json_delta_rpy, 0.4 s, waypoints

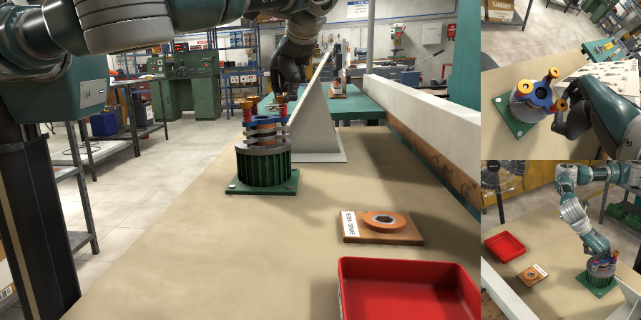R 534 -61 171, 0 -1 -100, -29 96 -1, 12, tips 18 28 106, 18 65 107, 7 45 62, -10 43 56, -22 41 51. Base. Camera 484 -772 264, -6 96 -28, 100 5 -7

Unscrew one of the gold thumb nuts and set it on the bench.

{"arm": {"position": {"x": -2.9, "y": 1.6, "z": -2.5}, "rotation": {"roll": 0.3, "pitch": 0.6, "yaw": 50.5}, "grip": 0.00, "thumb": {"thumb_x": 0.2, "thumb_y": 8.8, "thumb_z": -3.8}, "index": {"index_x": 2.0, "index_y": -10.1, "index_z": -4.0}, "middle": {"middle_x": 0.0, "middle_y": -0.3, "middle_z": 0.6}, "ring": {"ring_x": -0.1, "ring_y": 0.3, "ring_z": -0.1}, "little": {"little_x": 0.4, "little_y": 0.0, "little_z": 0.0}}}
